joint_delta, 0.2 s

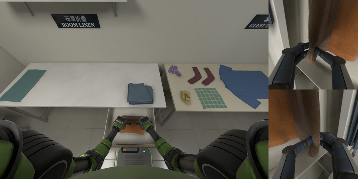R joints -27 -7 72 1 -67 28, 420 -90 775, 62 -1 -79, 79 -1 62, 4, tips 0 -7 141, 12 14 146, -12 14 146. L joints -23 -8 73 0 -67 22, 422 112 776, 62 -1 -78, -78 1 -62, 4, tips 0 9 141, 12 -12 145, -12 -12 145. Torso joints 807. Base. Head 0 55. Camera 104 0 1802, 57 0 -82, 0 -100 0

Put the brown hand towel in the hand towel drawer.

R473494448504554524496t500519489i500479490m500478490 L477493449505551520496t500480489i500520490m500520490 B500500500 E499500
